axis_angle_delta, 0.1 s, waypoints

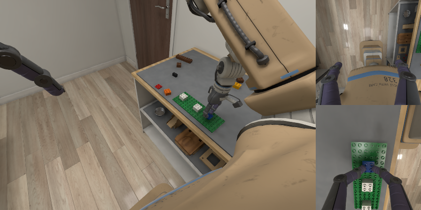R 232 -460 47, 0 0 -100, 1 100 0, 14, tips 0 -14 146, 0 16 147. L 279 50 399, 0 0 -100, 0 -100 0, 126, tips 0 75 146, 0 -74 147. Base. Head -38 48. Camera 88 -51 511, 53 -41 -74, -62 -79 0

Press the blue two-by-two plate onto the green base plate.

right position: 0.0 0.0 0.0; rotation: -0.02 -0.27 0.96 0.7; gripper: 0.0; thumb: 0.0 1.4 -0.6; index: 0.0 -2.2 -1.0
left position: 0.0 0.0 0.0; rotation: -0.92 -0.40 0.02 0.1
base: -0.1 0.0 0.0
